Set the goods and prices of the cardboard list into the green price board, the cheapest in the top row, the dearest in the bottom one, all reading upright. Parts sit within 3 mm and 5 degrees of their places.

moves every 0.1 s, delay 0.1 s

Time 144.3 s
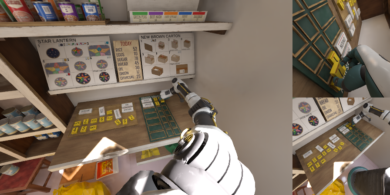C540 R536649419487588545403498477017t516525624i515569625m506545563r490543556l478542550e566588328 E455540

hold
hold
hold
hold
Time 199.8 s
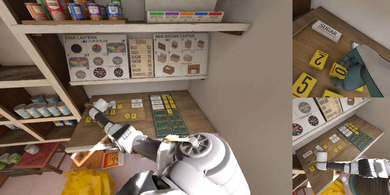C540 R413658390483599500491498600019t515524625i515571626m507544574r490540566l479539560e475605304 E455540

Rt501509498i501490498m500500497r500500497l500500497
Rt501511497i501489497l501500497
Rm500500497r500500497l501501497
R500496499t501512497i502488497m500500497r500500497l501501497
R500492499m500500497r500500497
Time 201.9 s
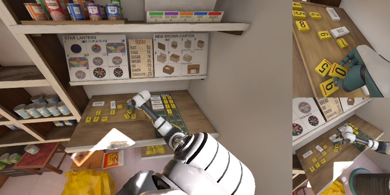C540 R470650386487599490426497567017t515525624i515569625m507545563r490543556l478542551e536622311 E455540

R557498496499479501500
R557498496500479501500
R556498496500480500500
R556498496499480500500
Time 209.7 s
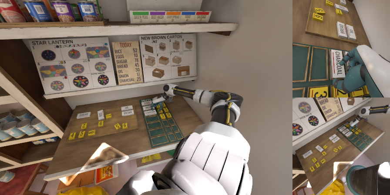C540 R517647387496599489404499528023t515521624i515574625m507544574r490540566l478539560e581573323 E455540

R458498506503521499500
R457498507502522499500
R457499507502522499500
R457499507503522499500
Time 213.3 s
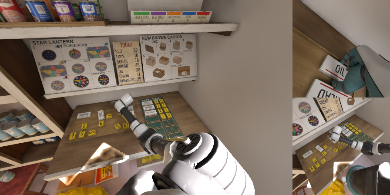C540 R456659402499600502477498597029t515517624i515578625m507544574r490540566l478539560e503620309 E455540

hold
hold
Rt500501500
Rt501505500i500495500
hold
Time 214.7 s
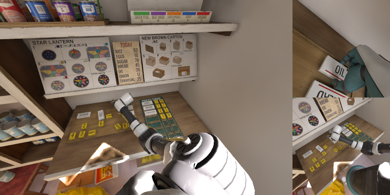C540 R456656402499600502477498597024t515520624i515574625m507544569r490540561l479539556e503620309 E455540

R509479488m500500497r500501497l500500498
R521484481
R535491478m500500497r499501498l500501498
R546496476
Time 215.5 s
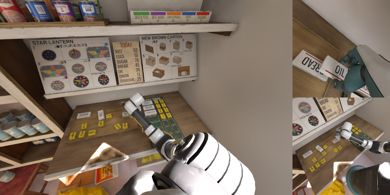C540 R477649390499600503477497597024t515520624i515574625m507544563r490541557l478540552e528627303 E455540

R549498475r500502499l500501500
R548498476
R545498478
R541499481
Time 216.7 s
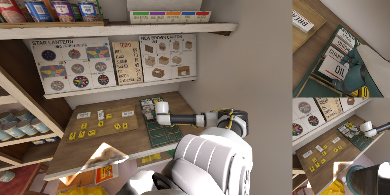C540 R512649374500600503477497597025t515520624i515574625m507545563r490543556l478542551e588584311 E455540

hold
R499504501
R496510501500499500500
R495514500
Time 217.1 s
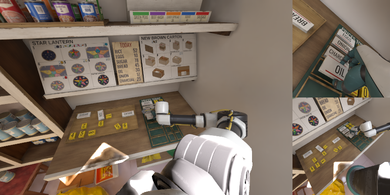C540 R512650374500600502477498597025t515520624i515574625m507545563r490543556l478542551e588586310 E455540

R496513499
R498511499
R499509499
R499507500
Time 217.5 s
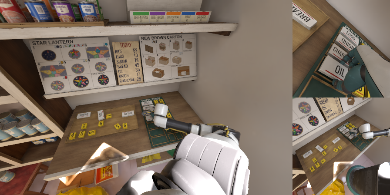C540 R511655374500600502476498597025t515520624i515574625m507545563r490543556l478542551e583602302 E455540

R499505500
R498503499
hold
hold
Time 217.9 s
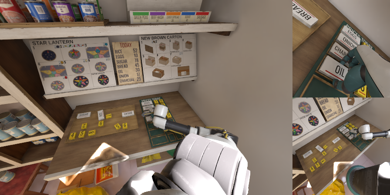C540 R511657374500600502476498597025t514520624i515574625m507545563r490543556l478542551e581606299 E455540

R499501500
hold
R499499500
hold
hold
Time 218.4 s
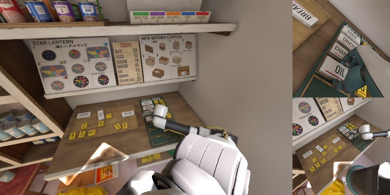C540 R511657374500600502476498597025t514520624i515574625m507545563r490543556l478542551e581606300 E455540

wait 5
Rt501508499i501491499
Rt500502500i500497500
Rt500499500i500501500
Rt500497500i500503500
Rt500496500i500504500
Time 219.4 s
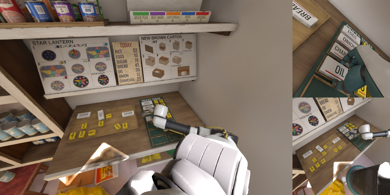C540 R511657374500600502476498597026t514519624i515575626m507545563r490543556l478542551e581605299 E455540

Rt500497500
Rt500497500
Rt500496500i500504500
hold
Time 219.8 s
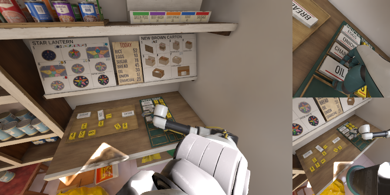C540 R511657374500600502476498597028t514518624i515576626m507545563r490543556l478542551e581605299 E455540

Rt500495500
Ri500505500
Rt500495500
R499498500t500494501i500506500
R499495500
R499492499i499506500
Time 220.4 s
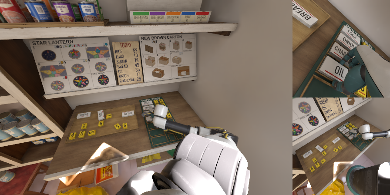C540 R511657374500600502476498597029t515517624i515577625m507545563r490543556l478542551e581605300 E455540

R499487499t500495500i499506500
R497484501t500501500
R488484504501500497500t500503500
R479486505501501495500i500498500m500499504r500499502l500499501
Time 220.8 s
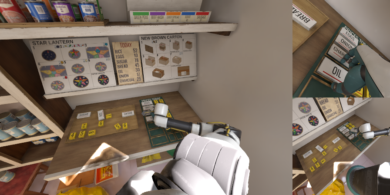C540 R511653374500600503476497597037t514512625i514583625m507545563r490543556l478542551e584599303 E455540

R469489507502501493500i500496500m500498507r500498506l501498505
R464491508502500491500m500498507r500498504l500499503
R460494509502500490500t501501500m499500506r500497504l501498504
R455495511502501489500m499501504r500498504l501498503
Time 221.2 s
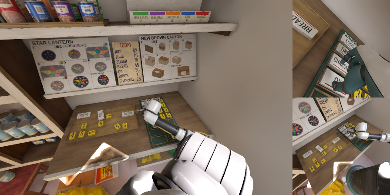C540 R502649377508600505477497597032t514515625i514580625m507543569r490541560l478540555e562621298 E455540

R450497513503501488500
R445499513503501486500m500500502l500500502
R444500513504500486500r500500502
R445502512504500486500
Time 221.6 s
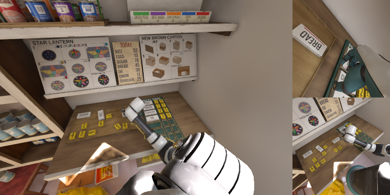C540 R485648382523597507478498597031t515515625i514579625m506544573r490539564l479538558e524631295 E455540

R447504513504500486500r500501501l500501501
R452505511503501488500r500501501
R460504509503500490500
R475503505502500494500
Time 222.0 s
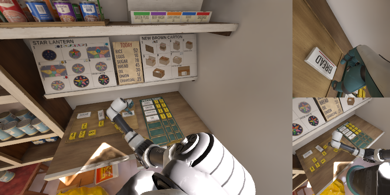C540 R465649387540591510478499597031t515515625i514579625m506543574r490540566l478539559e497624296 E455540

hold
R499499499
hold
hold
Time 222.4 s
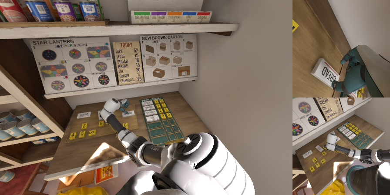C540 R459650389545588512478499597031t515515625i514579625m506543574r490540566l478539559e491621297 E455540

R502504494501498500500
R504509491501497499500
R504513491
R502511495501499500500
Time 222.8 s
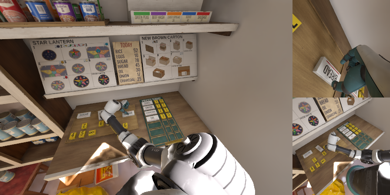C540 R460652387545588513476498597031t515515625i514579625m506543574r490540566l478539559e492623295 E455540

R500510498
R500509499
R500507499
R500505498
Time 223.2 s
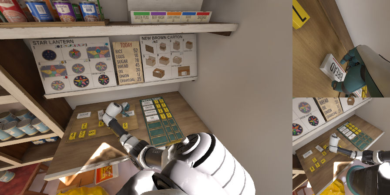C540 R460657387545588514475497597031t515515625i514579625m506543574r490540566l478539559e493624294 E455540

R500502498
hold
hold
hold
Rt500505500i501495500
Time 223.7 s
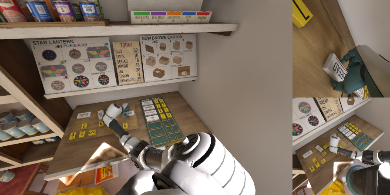C540 R460659387545588514475497597031t515515625i514579625m506543574r490540566l478539559e494624294 E455540

hold
Rt500505500i500495500
Rt500501500i500499500
Rt500505499i500495499m500500499r500500499l501500499
Rt501510498i501490498m500500497r500500497l501500497
R500496499t501511498i501489498
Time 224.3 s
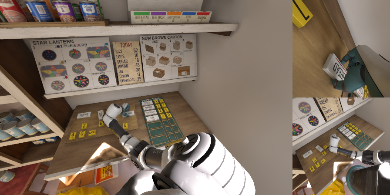C540 R460659387545588514475497597025t515519625i515575625m506543574r490540566l479539559e494624294 E455540

R500492499t500512498i501488498m500500497r500500497l501500497
R500486499m500500497r500500497
R500482499m500500497r500500497l500500498
R500481498500497500500t501512498m500500497r500500497l500500498
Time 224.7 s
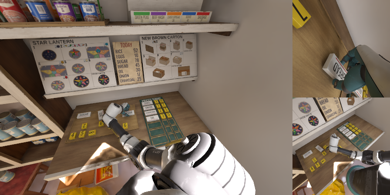C540 R460657387545588514475497597024t515520624i515574625m506544570r490540562l479539556e493624294 E455540

R499483497500491500500
R500487496500486500500m500500497r500501497l500501498
R500490495500481500500
R501494495500479500500m500500497l500501498
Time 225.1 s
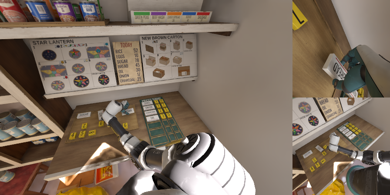C540 R460651386543588518466497594024t515520624i515574625m506544567r491540559l479540553e495625293 E455540

R501496495500478500500m500501498r499501499
R501498495500478500500
R501498494500478500500
R502498494500478500500m500501499r500501499l500501499
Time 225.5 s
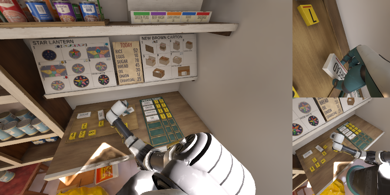C540 R460650386537588530441498581024t515520624i515574625m506544564r490541557l479541551e501629291 E455540

R503498494500478500500
R504498494500478500500
R504498494500478500500
R505498494500478501500
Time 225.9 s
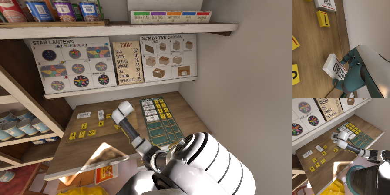C540 R461650384527588539420498560025t515520624i515574625m506545563r490542556l478542551e510631290 E455540

R505499493500478500500
R506498493500478500500
R507498493500478500500
R509498493499479500500
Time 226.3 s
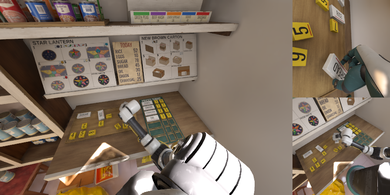C540 R462650382514588545406498534025t515520624i515574625m506545563r490542556l478542551e521632293 E455540

R509499493499478500500
R510499492500478501500
R511499491500478501500
R512498491500478500500
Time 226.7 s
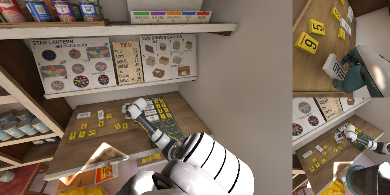C540 R465650380501588547400498506025t515520624i515574625m506545563r490542556l478542551e535629298 E455540

R513498491499478500500
R514498491499478500500
R515499490499478500500
R516499490500478500500
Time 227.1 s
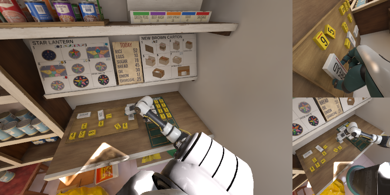C540 R469650377487588546403498477025t515520624i515574625m506545563r490542556l478542551e550622305 E455540

R517499489500478500500
R518498489499478500500
R519498489499478500500
R520498489499478500500
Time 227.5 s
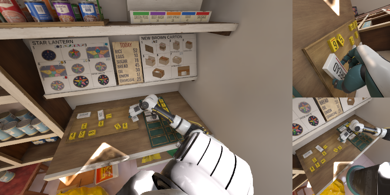C540 R475650373475588540413498450025t515520624i515574625m506545563r490542556l478542551e562612311 E455540

R521499488500478500500
R521499487500478500500
R523499487500478500500
R523498487499478500500
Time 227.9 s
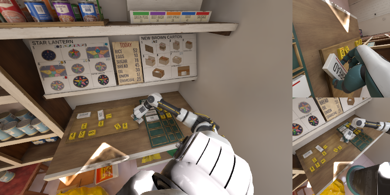C540 R483650368465588531431498427025t515520624i515574625m506545563r490542556l478542551e569603316 E455540

R524498487499478500500
R525499486499478500500
R526499486500478500500
R526499486500478500500
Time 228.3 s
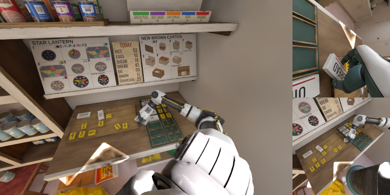C540 R492650363457588519455498411025t515520624i515574625m506545563r490542556l478542551e573596318 E455540

R526498486500478499500
R526498486500478499500
R527498485500478499500
R527499485500478500500
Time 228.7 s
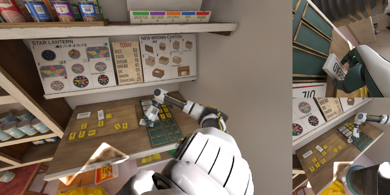C540 R502650357453588506483498401025t515520624i515574625m506545563r490542556l478542551e575592319 E455540

R528499485500478500500
R526499486500480500500
R522498488500483499500
R515498491500488499500
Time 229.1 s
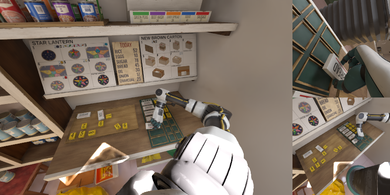C540 R513650351453588493511498401025t515520624i515574625m506545563r490542556l478542551e577588320 E455540

R507498495500493499500
hold
hold
hold
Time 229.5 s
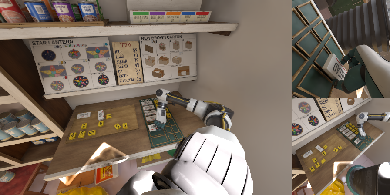C540 R517650349454588488523498403025t515520624i515574625m506545563r490542556l478542551e578587320 E455540

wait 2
R499499500
hold
Rt500512498r500501500
R499499499
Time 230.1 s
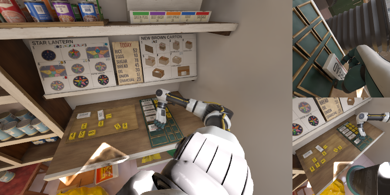C540 R517650349455588488522498403025t515520624i515574625m506545563r490542556l478542551e578587320 E455540

hold
hold
B501499500
B506494502
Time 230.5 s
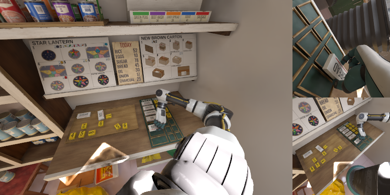C540 R516650349455588488522498403025t514520624i515574625m506545563r490543556l478542551e578587320 E455540

B515486504
B520481505
B517484504
hold
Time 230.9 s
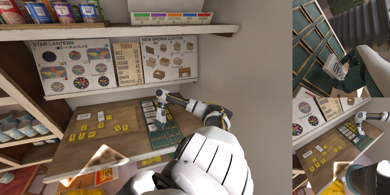C540 R517650351455588488522499403025t514520624i515574625m506545563r490543556l478542551e577588322 E455540

hold
hold
hold
hold
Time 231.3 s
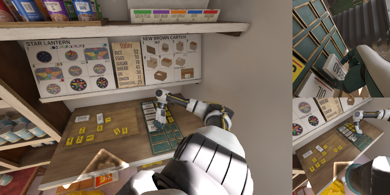C540 R516650348455588488522498403025t514520624i515574625m506545563r490543556l478542550e578586318 E455540

hold
hold
hold
hold
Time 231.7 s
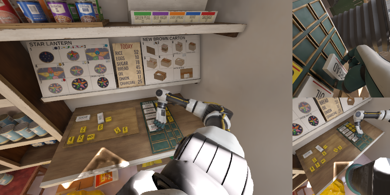C540 R517650349455588488522498403025t514520624i515574625m506545563r490543556l478542550e578588320 E455540

hold
hold
R501502499500501500500
R502507500500502500500
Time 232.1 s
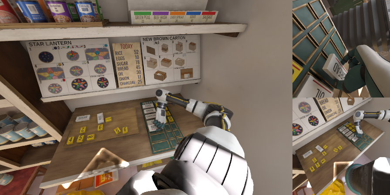C540 R516650349455588488522498403025t514520624i515574625m506545563r490543556l478542550e578587320 E455540

R501511499
R500511499
R499510499
R499508499
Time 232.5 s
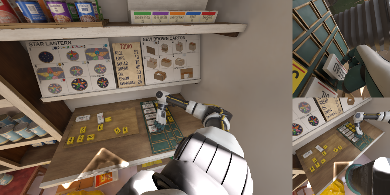C540 R517654349454588489521498402025t514520624i515574625m506545563r490543556l478542550e577590318 E455540

R499507499
R500505499
hold
R500501499
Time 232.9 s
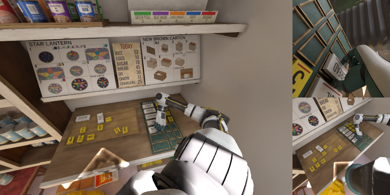C540 R517657349454588489521498402025t514520624i515574625m506545563r490543556l478542550e576594317 E455540

R499500499
hold
hold
R500498499
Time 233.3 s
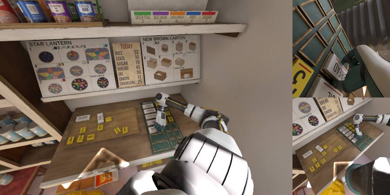C540 R517657349454588489521498402025t514520624i515574625m506545563r490543556l478542550e576594317 E455540

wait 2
R499499499
Rt502511498i502491499
Rt501505499i501496499
Rt500499500i500501500
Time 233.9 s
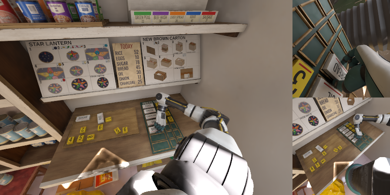C540 R517657349454588489521498402025t514520624i515574625m506545563r490543556l478542550e576594317 E455540

Rt500497500i500502500
Rt500496500i500504500
hold
hold
Ri499503500
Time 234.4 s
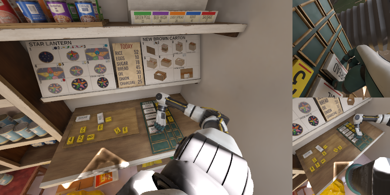C540 R517657349454588489521498402028t514517624i515576625m506545563r490543556l478542550e576594317 E455540

Rt500497500i499504500
R499496499t500496500
R499492499i500504500
R499487499t500496500i500502500
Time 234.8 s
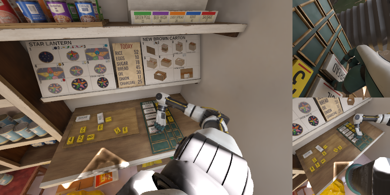C540 R517657349454588489521498402031t514516624i514579625m506545563r490543556l478542550e576594317 E455540

R499483499i500499500m500499502r500499501l500499501
R492483501500504500500t500499500m500499503r500499502l500499502
R483486503500510499500t501501500m500499506r500497503l500499503
R473490506500516499500t501502500m500500506r500498506l501498506
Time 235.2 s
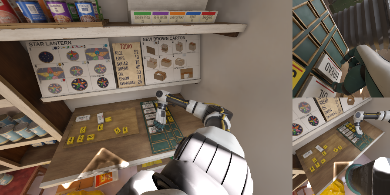C540 R516651350454588490518498402033t514513624i514579625m506544565r490542558l478541552e578588319 E455540

R467492507500519498500m500500506l500500504
R464493508500521499500i501500501m500499505l500500502
R463494508500522498500r500500502l500500502
R463495509500522498500m500500502r500500502
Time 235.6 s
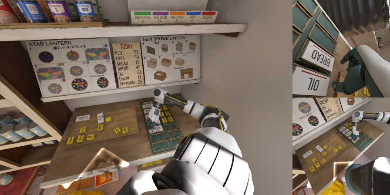C540 R504649353455589501492498400031t515515624i515579625m506543573r490540563l478540556e575591319 E455540

R462495508500522499500r500500502
R463496508500522499500r500500502l501500501
R463496508500522499500l501500501
R463497509500522498500
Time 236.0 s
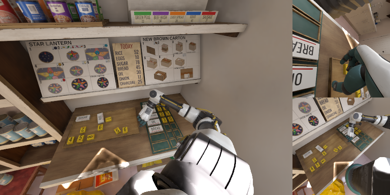C540 R490648357460591513464498407031t515515624i515579626m506544574r490540566l479539559e570598318 E455540

R462497509500522499500
R462497509499522499500
R463498509499522499500
R463498509499522498500
